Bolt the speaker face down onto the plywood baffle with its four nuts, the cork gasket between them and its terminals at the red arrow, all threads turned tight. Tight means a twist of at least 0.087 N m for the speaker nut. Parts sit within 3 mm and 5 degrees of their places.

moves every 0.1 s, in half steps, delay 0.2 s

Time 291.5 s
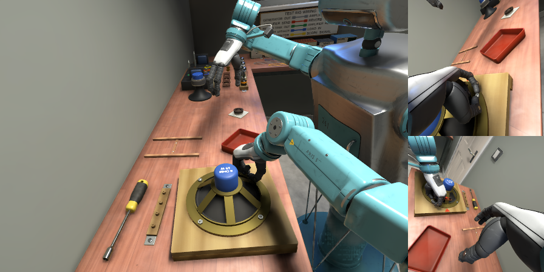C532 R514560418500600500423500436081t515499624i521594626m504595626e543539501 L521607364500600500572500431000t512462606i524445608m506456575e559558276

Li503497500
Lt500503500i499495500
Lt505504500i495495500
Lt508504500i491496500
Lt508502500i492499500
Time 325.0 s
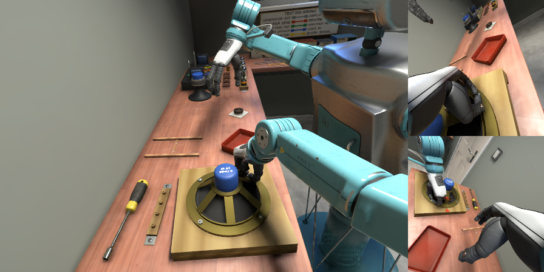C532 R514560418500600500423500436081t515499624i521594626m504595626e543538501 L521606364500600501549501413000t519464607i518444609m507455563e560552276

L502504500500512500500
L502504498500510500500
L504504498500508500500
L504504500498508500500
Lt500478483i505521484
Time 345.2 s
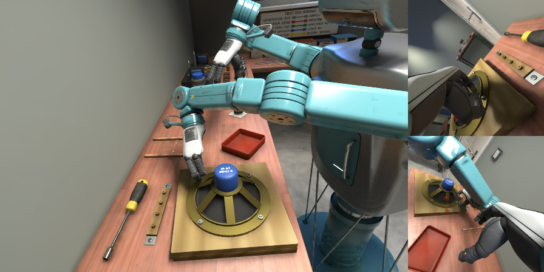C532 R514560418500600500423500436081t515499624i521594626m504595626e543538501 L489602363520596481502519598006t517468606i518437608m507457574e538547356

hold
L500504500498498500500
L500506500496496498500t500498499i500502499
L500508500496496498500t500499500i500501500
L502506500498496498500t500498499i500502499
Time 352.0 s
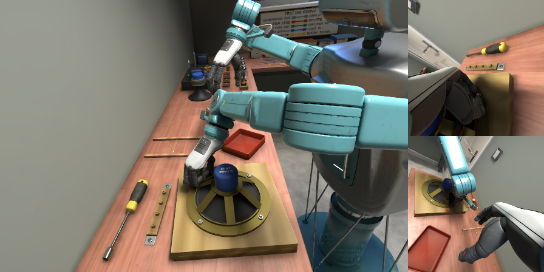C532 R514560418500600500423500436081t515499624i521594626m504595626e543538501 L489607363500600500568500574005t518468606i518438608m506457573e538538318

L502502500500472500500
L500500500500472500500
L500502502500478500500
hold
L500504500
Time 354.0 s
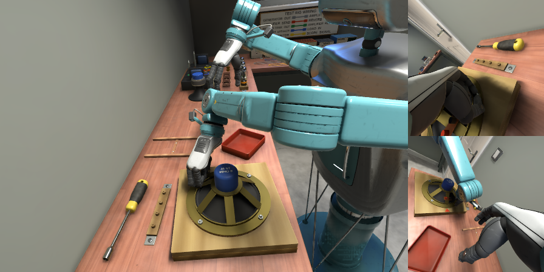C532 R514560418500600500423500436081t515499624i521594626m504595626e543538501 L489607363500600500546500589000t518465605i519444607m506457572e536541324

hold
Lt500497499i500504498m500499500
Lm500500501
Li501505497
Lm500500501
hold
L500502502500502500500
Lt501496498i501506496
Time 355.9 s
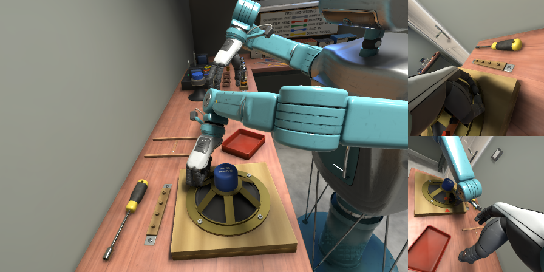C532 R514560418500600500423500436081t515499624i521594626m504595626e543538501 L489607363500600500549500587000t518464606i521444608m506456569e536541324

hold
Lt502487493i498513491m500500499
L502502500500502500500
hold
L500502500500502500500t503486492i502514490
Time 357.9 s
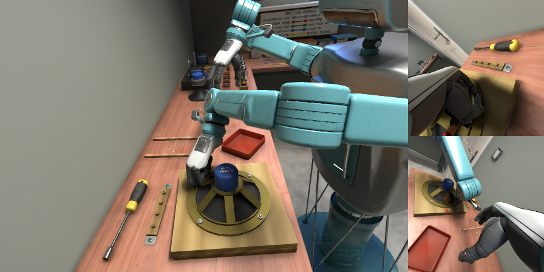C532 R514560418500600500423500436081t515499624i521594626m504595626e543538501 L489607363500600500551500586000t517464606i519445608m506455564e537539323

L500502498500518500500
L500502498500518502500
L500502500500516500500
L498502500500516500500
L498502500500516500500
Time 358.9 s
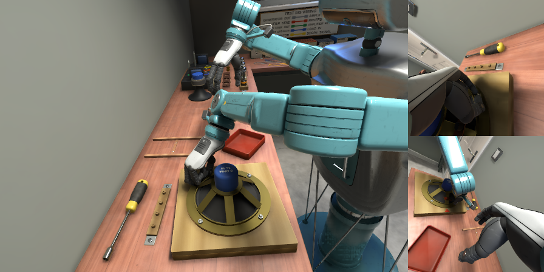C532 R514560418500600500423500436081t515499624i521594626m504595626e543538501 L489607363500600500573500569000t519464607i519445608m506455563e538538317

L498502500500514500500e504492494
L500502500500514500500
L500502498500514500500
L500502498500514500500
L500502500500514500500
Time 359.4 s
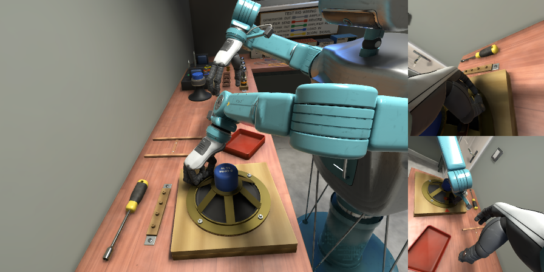C532 R514560418500600500423500436081t515499624i521594626m504595626e543538501 L489607363500600500581500559000t519464607i519445608m506455563e539537314

L498502500500514498500
L498502500500514498500
L500502500500512500500
L500502500500512500500t501478486i505520484
L500502500500512500500
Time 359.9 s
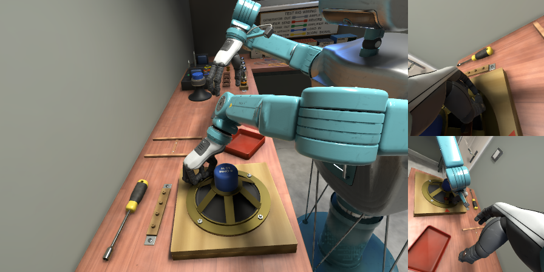C532 R514560418500600500423500436081t515499624i521594626m504595626e543538501 L489607362500600500587500549000t520465607i519444608m506455563e540537311

L500502500500510500500
L500502500500510500500
L498502500500508500500
L498502500500508500500
hold
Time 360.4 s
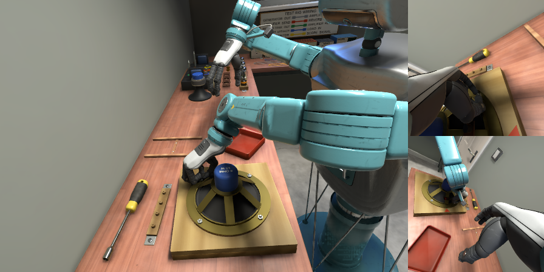C532 R514560418500600500423500436081t515499624i521594626m504595626e543538501 L489607362500600500591500541000t520464607i519444608m506455563e541537309

hold
Lt501483490i504516489
Lt500494497i501506497
Lt500501500i500499500
Lt500502500
Lt500502500i500497500
L500500500t500503500i499497500
Lt500504500i499496500
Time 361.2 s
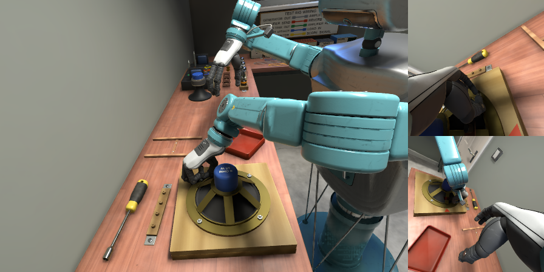C532 R514560418500600500423500436081t515499624i521594626m504595626e543538501 L488607362500600500592500538000t520465607i519444608m506455563e541537308

Lt500503500i500496500m500501503
Lt499500500i500497500m500500506
Lm500500506
Lm500500504
L500490500502496500500t499501500i500499500m500501504
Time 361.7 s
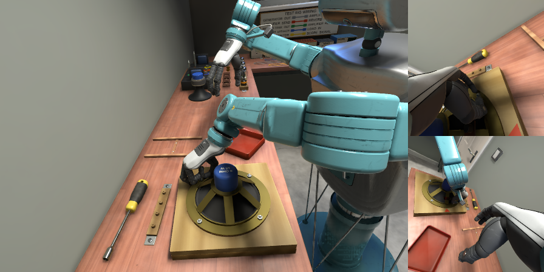C532 R514560418500600500423500436081t515499624i521594626m504595626e543538501 L488607362500600500592500538006t519469607i518439608m506456566e541537308

L500474500502492500500t499501500m500501504
L500446498504484502500i500500499
L500420498506474502500m500500502e511456509
L504404496506468502500
L513402489508464501500
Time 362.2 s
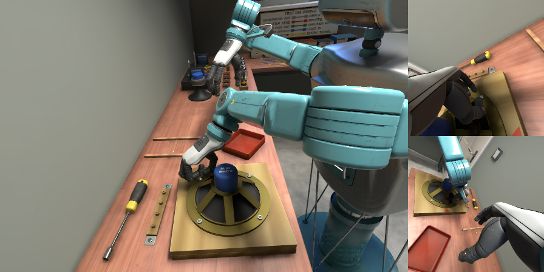C532 R514560418500600500423500436081t515499624i521594626m504595626e543538501 L488601362500600502590500544007t518469607i518437608m506457573e542535308

L526418476508462501500
L541438459508462501500
L558460445508462501500e533474457
L571480432508462501500e540480443
L580494424506464502500e547486432
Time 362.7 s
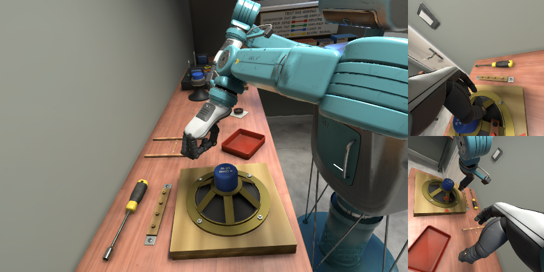C532 R514560418500600500423500436081t515499624i521594626m504595626e543538501 L493579358496600508571497570006t518469607i518438608m506457574e547524306

L584500419506464502500
L582510424508464499500
L577522428508464499500e554494444
L562540441508462499500e543496459
L543560461508462499500e514514477
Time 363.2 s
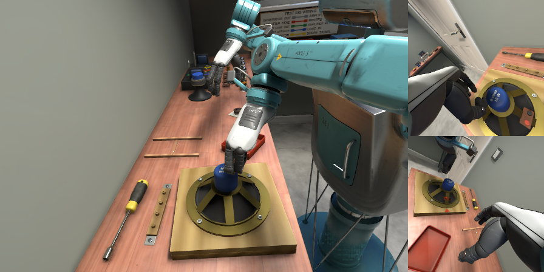C532 R514560418500600500423500436081t515499624i521594626m504595626e543538501 L513577339490599514545492589006t518469607i518438608m506457574e559521289

L523582480508464499500e485534491
L507594491506466502500e468540504
L502586498504476502500e469534508
L502564500502488500500
L502538500
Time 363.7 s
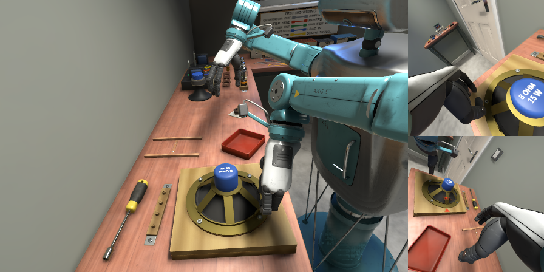C532 R514560418500600500423500436081t515499624i521594626m504595626e543538501 L523594330484597517514485598006t518469607i518438608m506457574e561526283

hold
hold
hold
L500508502t500499500
L498518502t500497499i500502499
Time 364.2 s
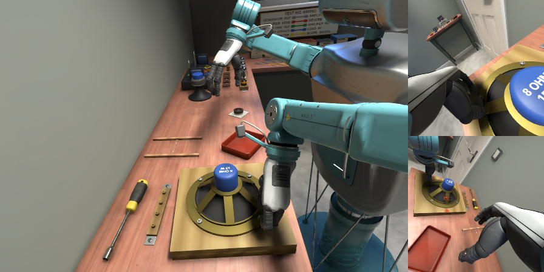C532 R514560418500600500423500436081t515499624i521594626m504595626e543538501 L523603330483597517509485598006t518469607i518438608m506457574e558530284

L498522500t500499500i500501500
L500518500t500498499i500502499
L500512500t500496498i501504498m500500498
L500506500t499500500i500500501m500499501
hold
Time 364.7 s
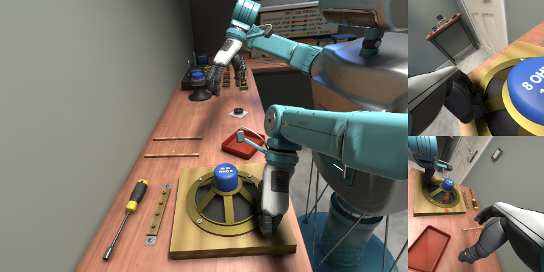C532 R514560418500600500423500436081t515499624i521594626m504595626e543538501 L523607330483597517509485598003t518467606i518439607m506457574e557532285

hold
Lt500499501i500501501
Lt500496501i500504501
Lt500496500
Lt500496500i500505500
Lt500502500i500505500
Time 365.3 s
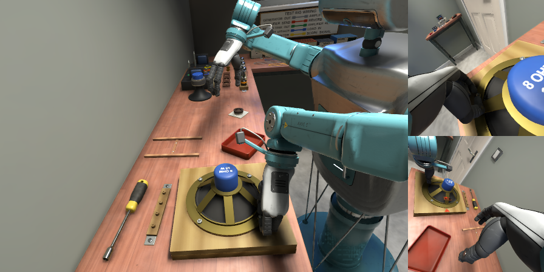C532 R514560418500600500423500436081t515499624i521594626m504595626e543538501 L523607330483597517509485598002t517465607i518441608m506456574e557532285

Lt501500499i501502499m500500499
Lt501496496i501505496m500500497
Lt501491495i502508495
Lt501491495m500500497
Lt501490495i502509495m500500497
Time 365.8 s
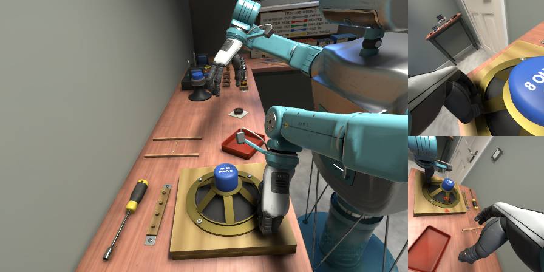C532 R514560417500600500423500436081t515499624i521594626m504595626e543538501 L523607330483597517508485598000t518465606i519444608m506456573e557532285

Li501510495m500500497
Lm500500497
Lm500500497
hold
Lm500500497
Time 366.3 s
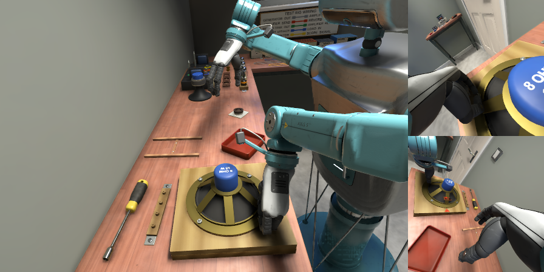C532 R514560418500600500423500436081t515499624i521594626m504595626e543538501 L523607330483597516508485598000t517464606i519444608m507456568e557532285

hold
Lm500500497
hold
L500502502500502500500
L500502502492514495500
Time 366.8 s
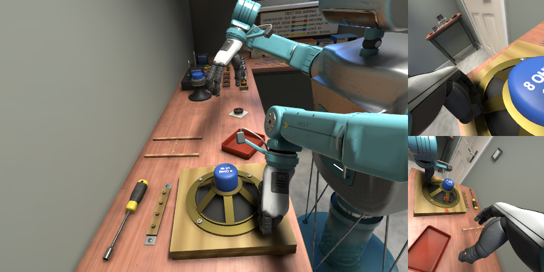C532 R514560418500600500423500436081t515499624i521594626m504595626e543538501 L523607330483597516508485598000t517464606i519444608m507456564e557532285

L498502502485524491500
L498502502481530489500
L498502502483532487500
L498504502483532485500
L498504502483532485500
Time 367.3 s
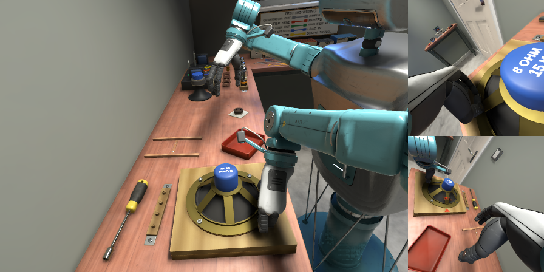C532 R514560418500600500423500436081t515499624i521594626m504595626e543538501 L523607330490599510521492597000t517464606i519444608m507456563e555531287

L498504502489532491500e499488510
L500504500496532496500
L500504500500532498500
L500504500500532498500
L500504500500532500500
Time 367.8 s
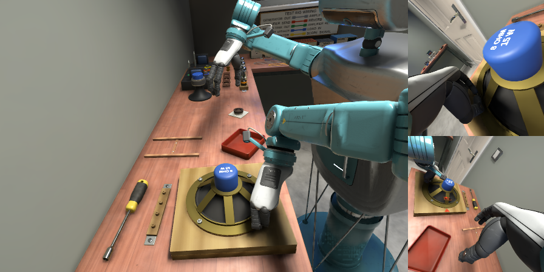C532 R514560418500600500423500436081t515499624i521594626m504595626e543538501 L523607329499600500547500588000t517464606i518444608m507456563e555529289

L500504500500530500500
L500504502500520500500
hold
hold
L500502502t500493497i501508495m500499500
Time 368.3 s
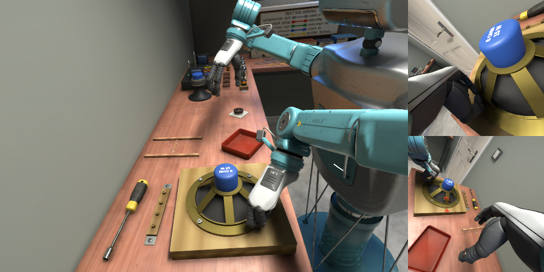C532 R514560417500600500423500436081t515499624i521594626m504595626e543538501 L523607329499600500567500574000t518464606i518444608m507456563e559530284

Lt500498499i500503499
L500500502t500501500i500499500m500501500
Lt500502500m500501500
Lt500503500i500498500
Lt500503500i500497500
hold
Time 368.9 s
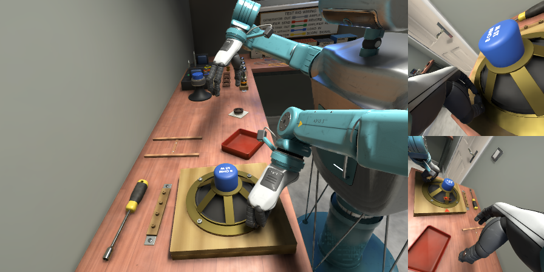C532 R514560418500600500423500436081t515499624i521594626m504595626e543538501 L523607329500600500568500573001t518465606i518442608m507456563e559530284

Li499497500m500500501
Lm500500506
Lm500501507
Lm500501507
L500500500500494500500t499500501m500500505
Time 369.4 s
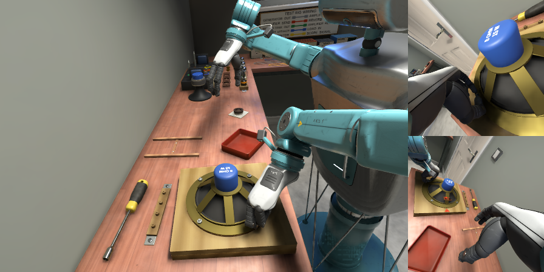C532 R514560418500600500423500436081t515499624i521594626m504595626e543538501 L523607329500600500568500573005t518468606i518438608m507457567e559530284

L500500500500482500500i500500499m500500502
L500500500500474500500m500500502
L500500500500472500500m500499502
L500500500500472500500
L500502502500472500500
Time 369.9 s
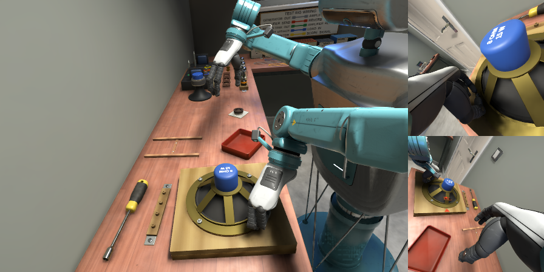C532 R514560418500600500423500436081t515499624i521594626m504595626e543538501 L523607329500600500558500582005t517468607i518438608m507457573e557530286

L500502502500478500500
L500504500
hold
hold
hold
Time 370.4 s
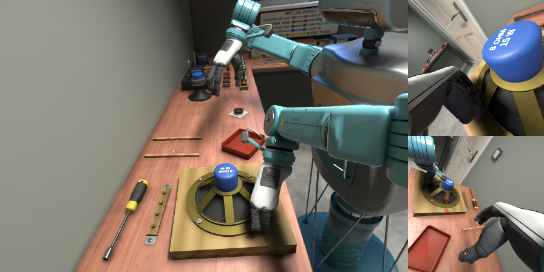C532 R514560418500600500423500436081t515499624i521594626m504595626e543538501 L523607329500600500542500591005t517468607i518438607m507456574e554531289

hold
Lt500495500i500505501
L500500500
hold
Lt501503500i501505500
Lt500502499i500501499
Lt501499498i501503498m500500499
Lm500500497
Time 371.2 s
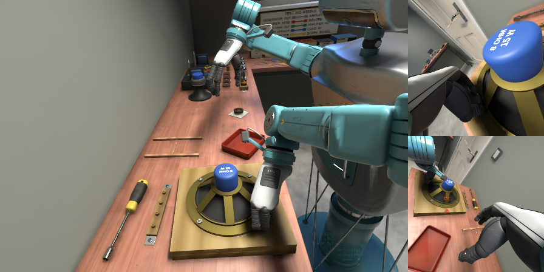C532 R514560418500600500423500436081t515499624i521594626m504595626e543538501 L523607329500600500543500590000t517465607i518443608m507456574e554530289

Lt500497499i500504499
Lm500500497
Li501504498m500500497
Lm500500497
hold
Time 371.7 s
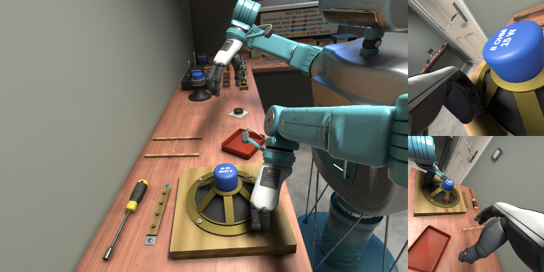C532 R514560418500600500423500436081t515499624i521594626m504595626e543538501 L523607329500600500543500590000t518465606i519444608m507456571e554531289

Lt500497499i500505498
Lm500500501
Lt500496498i501506497
L502502502498502498500e498492506
Lt501495498
L502500502500502500500i502507496
Lt501494497i502508495
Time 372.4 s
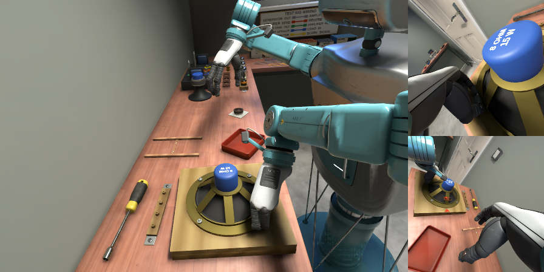C532 R514560418500600500423500436081t515499624i521594626m504595626e543538501 L523607329500600500543500590000t518464606i519444608m507456569e554530289

L500500502500502500500m500500499
hold
L500500502500502500500t500493496i501510494
hold
L500500502500502500500t500492496
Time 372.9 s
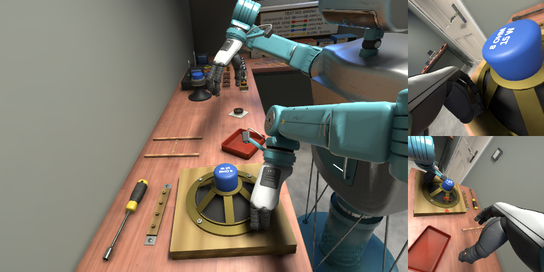C532 R514560417500600500423500436081t515499624i521594626m504595626e543538501 L523607329500600500544500590000t518464606i520444608m507456568e554529290

Lt500491495i501511493m500500499
L500500502500502500500
Lt501490495i502512492
L500500502500502500500
L500500502500504500500t501489494i503513491m500500499
hold
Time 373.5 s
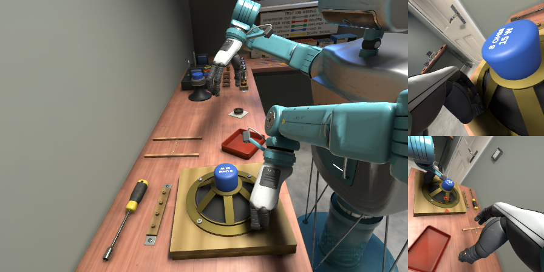C532 R514560418500600500423500436081t515499624i521594626m504595626e543538501 L523607329500600500546500589000t518464606i518444608m507456568e554529289

hold
L500500500500502500500t501487493i503515490
hold
L500500502500502502500
L500500502t501486492i503516489m500499499
